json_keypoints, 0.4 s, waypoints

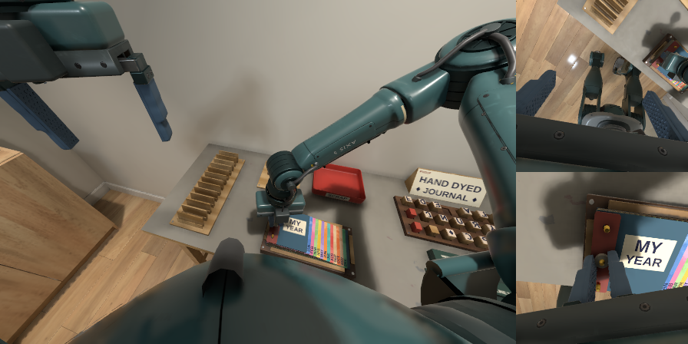R 332 -94 78, 0 0 -100, -6 -100 0, 16. L 321 145 400, 0 0 -100, 0 -100 0, 110. Base. Head -8 47. Camera 109 -11 527, 68 -10 -73, -14 -99 0
{"right": {"points": [331.3, -94.4, 197.6, 332.8, -76.4, 77.6, 330.5, -112.4, 77.6]}, "left": {"points": [321.4, 145.0, 519.6, 321.5, 79.8, 399.8, 321.3, 209.8, 399.5]}, "base": [0.0, 0.0, 0.000], "head": [-0.140, 0.813]}

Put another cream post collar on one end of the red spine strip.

{"right": {"points": [331.4, -94.3, 199.6, 333.3, -71.4, 79.6, 330.3, -117.4, 79.6]}, "left": {"points": [321.4, 145.0, 519.6, 321.4, 79.8, 399.7, 321.3, 209.8, 399.5]}, "base": [0.0, -0.2, 0.000]}
